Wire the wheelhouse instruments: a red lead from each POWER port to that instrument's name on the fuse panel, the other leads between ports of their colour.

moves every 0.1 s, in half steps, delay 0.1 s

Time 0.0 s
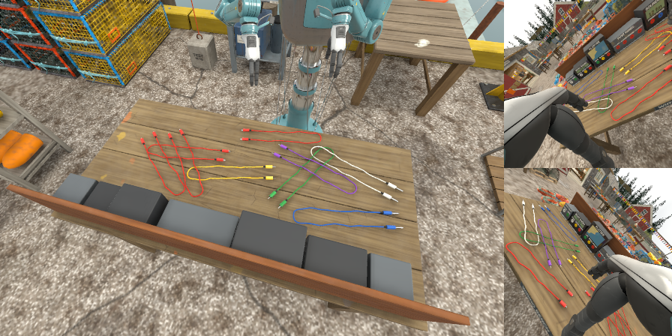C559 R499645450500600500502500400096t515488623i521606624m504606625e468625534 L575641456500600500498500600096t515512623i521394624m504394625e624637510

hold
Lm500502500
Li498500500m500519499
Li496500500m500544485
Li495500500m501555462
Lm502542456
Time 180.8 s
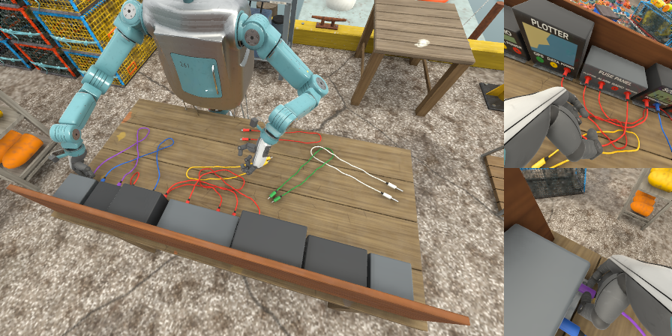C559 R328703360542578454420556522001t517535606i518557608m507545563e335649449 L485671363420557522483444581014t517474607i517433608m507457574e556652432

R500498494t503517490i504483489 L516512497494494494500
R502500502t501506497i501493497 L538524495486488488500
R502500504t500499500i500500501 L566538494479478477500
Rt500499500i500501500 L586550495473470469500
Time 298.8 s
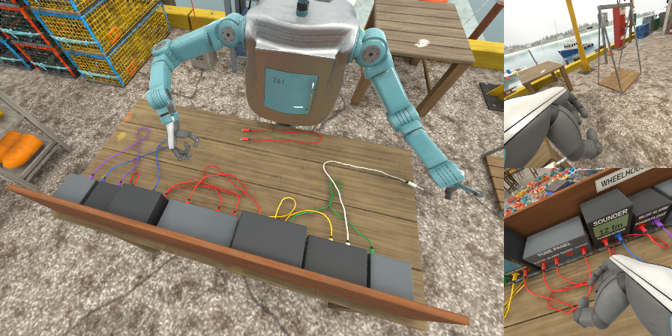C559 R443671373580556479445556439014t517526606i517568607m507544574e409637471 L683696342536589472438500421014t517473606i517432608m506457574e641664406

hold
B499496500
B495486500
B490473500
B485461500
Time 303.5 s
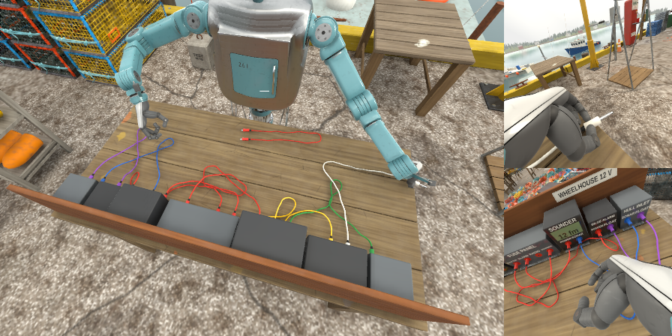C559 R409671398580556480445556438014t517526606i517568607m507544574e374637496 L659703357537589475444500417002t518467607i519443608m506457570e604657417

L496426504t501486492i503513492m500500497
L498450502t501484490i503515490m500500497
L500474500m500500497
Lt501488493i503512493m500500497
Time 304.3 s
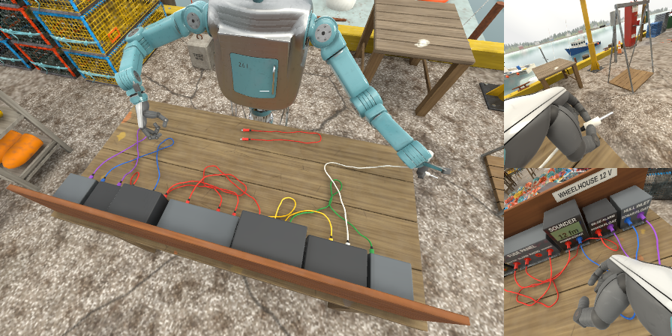C559 R409671398580556480445556438014t517526606i517568607m507544574e374637496 L658689358537589475444500417002t518467607i518443609m506456563e606655418

B500501500
B502507500
B504517500
B506528500
B508539500
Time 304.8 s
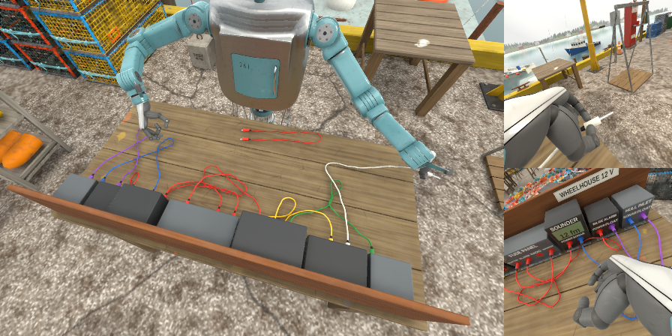C559 R413672396580556480445556438014t517526606i517568607m507544574e380636493 L662688356538589475444500417002t518467607i518443609m506455563e612655415

B511548501
B512555501
B513559500
B514561500
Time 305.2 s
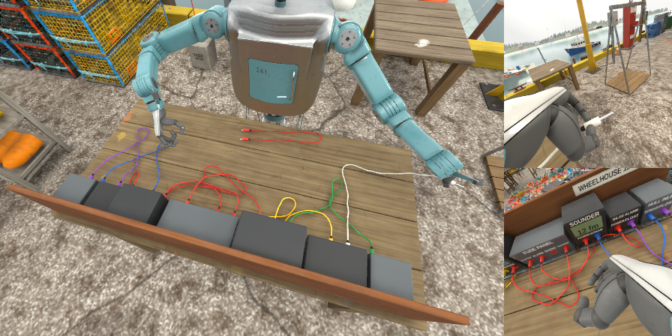C559 R437672383580556480445556438014t517526606i517568607m507544574e402637481 L686689344537589475444500417002t518467607i518443609m506455563e634655404

B514561500
B513558501
B511553501
B510546500
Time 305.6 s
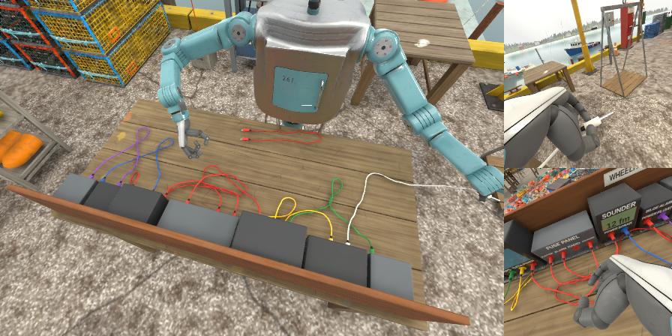C559 R458671372580557480445556438014t517526606i517568607m507544574e426637469 L708689333537589475445500417002t518467607i518443609m506455563e658655391

B508538500
B506527500
B504516500
hold
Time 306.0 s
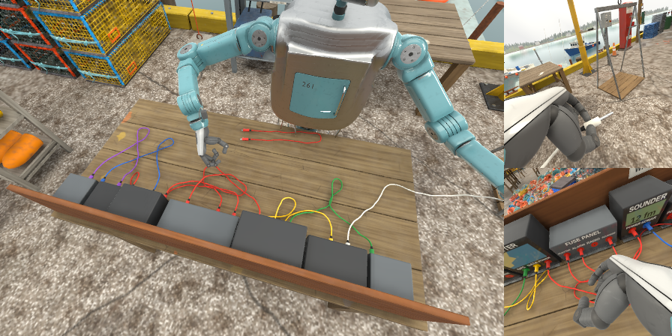C559 R473671365580557480445556438014t517526606i517568607m507544574e438637462 L722689325537589475445500417002t518467607i518443609m506455563e670655385

hold
hold
hold
hold
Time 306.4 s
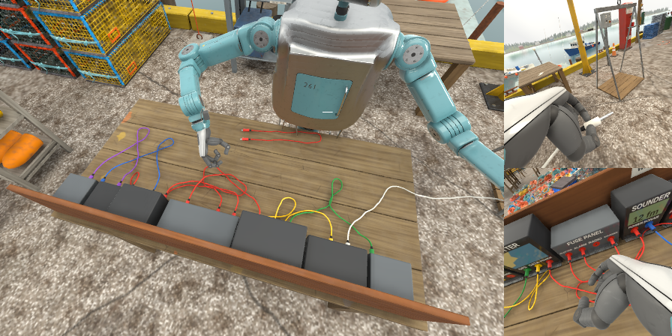C559 R472671365580556480445556438014t517526606i517568607m507544574e437637463 L722689325538589475445500417002t518467607i518443609m506455563e670655385

hold
hold
L478500497498508502500
L450500492494518506500
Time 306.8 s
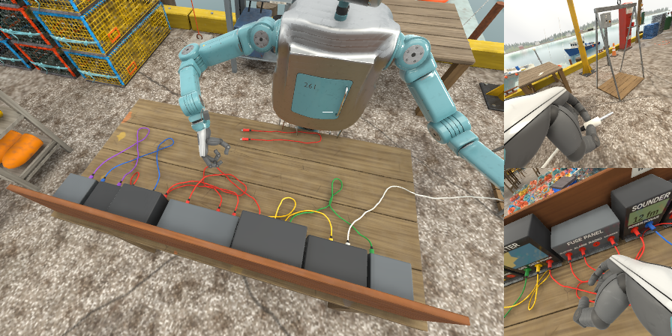C559 R472671364580556480445556438014t517526606i517568607m507544574e437636462 L721689325537589473443499418002t518467607i518443609m506455563e670656386

L418500487492528512500
L394500484489536516500t501485491i503514491
L381500482489540518500t501483489i503517488
L379500482491542520500t502481488i504519487e479530523
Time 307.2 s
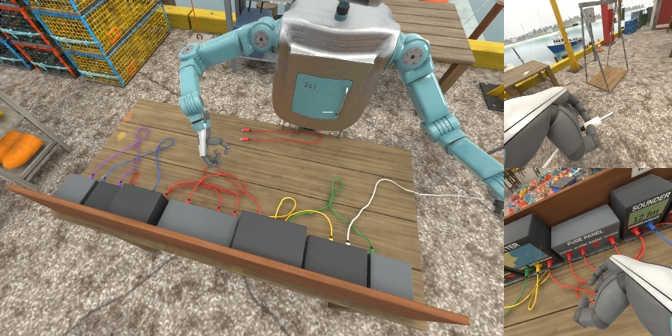C559 R473671364580556480445556438014t517526606i517568607m507544574e438637462 L699689321520589460425487435002t518467607i519443609m506455563e666664393

L379500480493542520500t502478486i504521485e479524515
L379502480493544520500t502476484i504522483e476522509
L379500480495544522500t503475482i505523481e472520503
L379500480497544522500e470516497
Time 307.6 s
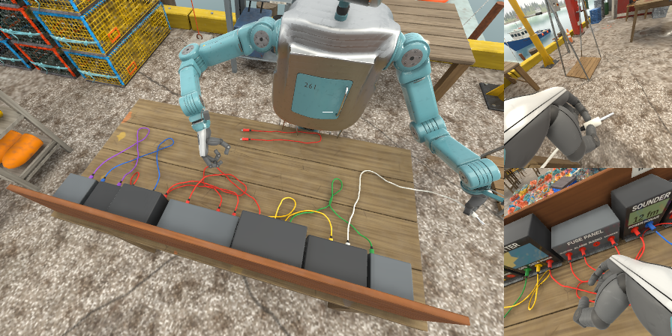C559 R473671364580556480445556438014t517526606i517568607m507544574e438637462 L672689317493588454412473462002t518467607i519443609m506455563e661669395

L381502480497542522500e468514491
L381504478499542522500e466512487
L381510478501544522500
L381518480503544522500t502477484i505521484m500499500
